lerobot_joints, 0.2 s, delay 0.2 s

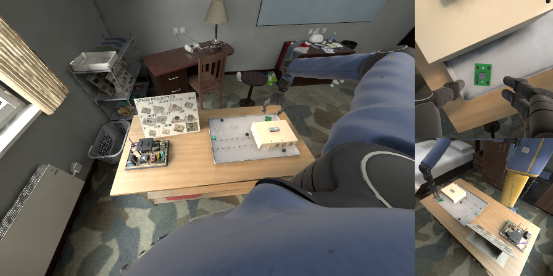R joints 91 72 -119 68 -63 10 45, 657 -864 888, 0 0 -100, 72 70 0, 79, tips 0 -52 176, 15 50 178, -15 50 178. Torso joints 845. Base. Head -26 53. Camera 123 -43 1652, 54 -26 -80, -43 -90 0
{"j1.pos": 90.6, "j2.pos": 71.9, "j3.pos": -119.3, "j4.pos": 68.0, "j5.pos": -62.9, "j6.pos": 9.9, "j7.pos": 44.5, "grip.pos": 52, "thumb_x.pos": 0.0, "thumb_y.pos": -51.5, "thumb_z.pos": 176.5, "index_x.pos": 15.2, "index_y.pos": 50.0, "index_z.pos": 178.0, "middle_x.pos": -15.2, "middle_y.pos": 49.9, "middle_z.pos": 177.9, "t1.pos": 844.8, "forward.pos": 0.0, "left.pos": 0.0, "turn_left.pos": 0.0, "pan.pos": -25.5, "tilt.pos": 52.7}

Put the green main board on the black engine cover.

{"j1.pos": 89.7, "j2.pos": 71.6, "j3.pos": -119.2, "j4.pos": 67.7, "j5.pos": -62.2, "j6.pos": 10.0, "j7.pos": 44.7, "grip.pos": 39, "thumb_x.pos": 0.0, "thumb_y.pos": -39.5, "thumb_z.pos": 176.5, "index_x.pos": 15.2, "index_y.pos": 38.0, "index_z.pos": 178.0, "middle_x.pos": -15.2, "middle_y.pos": 37.9, "middle_z.pos": 177.9, "t1.pos": 844.8, "forward.pos": 0.0, "left.pos": 0.0, "turn_left.pos": 0.0, "pan.pos": -25.5, "tilt.pos": 52.7}
